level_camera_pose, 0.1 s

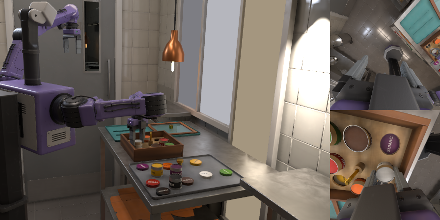R -118 507 1477, 0 100 0, -73 0 -68, 49. L -528 89 1800, 0 100 0, 82 0 -57, 94. Base. Camera 561, 1 22 97, 100 -4 0
R470627619500600500427500432049 L368522700500600500582500443094 B500500500

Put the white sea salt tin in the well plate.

R471628619500600500427500432040
